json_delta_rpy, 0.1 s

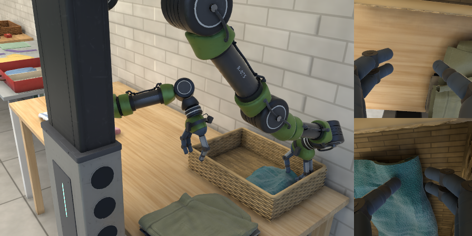R 627 -209 54, 0 15 -99, 0 -99 -15, 32, tips 0 -25 145, 12 24 147, -12 24 147. L 315 14 146, 0 0 -100, 0 -100 0, 54, tips 0 36 145, 12 -35 146, -12 -35 146. Base. Camera -437 -808 777, 57 71 -41, 78 -62 2

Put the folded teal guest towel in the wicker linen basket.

{"right": {"position": {"x": -0.4, "y": -1.1, "z": -3.9}, "rotation": {"roll": 0.2, "pitch": -0.1, "yaw": 0.0}}}
